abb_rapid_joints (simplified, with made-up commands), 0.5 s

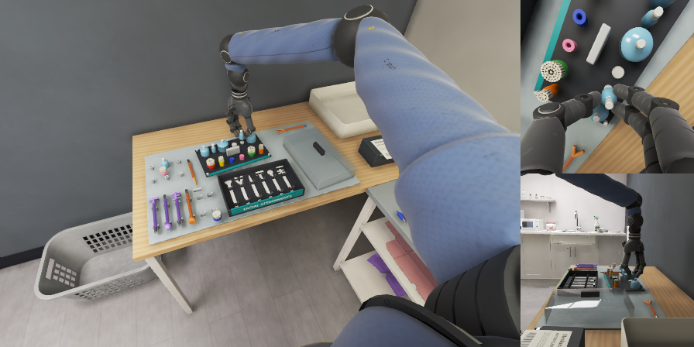R joints 94 27 -114 62 -71 13 99, 971 -294 79, 1 0 -100, 89 46 1, 14, tips 0 -19 176, 15 18 178, -15 17 178. Torso joints 698. Camera 132 -36 753, 63 -26 -73, -38 -93 0
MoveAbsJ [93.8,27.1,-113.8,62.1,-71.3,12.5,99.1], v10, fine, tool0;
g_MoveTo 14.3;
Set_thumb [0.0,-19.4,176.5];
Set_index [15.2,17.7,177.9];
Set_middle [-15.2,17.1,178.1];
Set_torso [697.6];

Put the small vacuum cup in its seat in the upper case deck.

MoveAbsJ [92.7,27.3,-113.5,61.9,-70.3,12.1,98.9], v30, fine, tool0;
g_MoveTo 0.0;
Set_thumb [0.0,-13.3,174.3];
Set_index [15.2,13.0,176.2];
Set_middle [-15.2,12.5,176.4];
